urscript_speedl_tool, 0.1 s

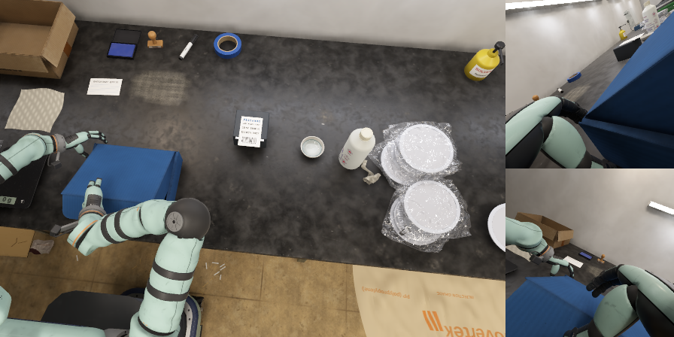R -462 970 293, -40 89 22, 11 -20 97, 59, tips 13 4 104, 18 76 105, 3 75 106. L -551 1132 521, 38 93 -4, -63 22 -75, 60, tips 13 -3 105, 17 -75 105, 4 -76 105. Base. Camera 1185, 0 93 37, 100 0 0

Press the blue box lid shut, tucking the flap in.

speedl(in_tool([-0.010, -0.016, 0.076, -0.25, 0.02, -0.10]), a=5) # right
rq_move(66) # right
set_thumb([0.000, 0.000, 0.000]) # right
set_index([0.000, 0.000, 0.000]) # right
set_middle([0.000, 0.000, 0.000]) # right
speedl(in_tool([0.025, 0.023, 0.023, 0.00, 0.00, 0.00]), a=5) # left
rq_move(64) # left
set_thumb([0.000, 0.000, 0.000]) # left
set_index([0.000, 0.000, 0.000]) # left
set_middle([0.000, 0.000, 0.000]) # left
set_base([0.000, 0.000, 0.00])
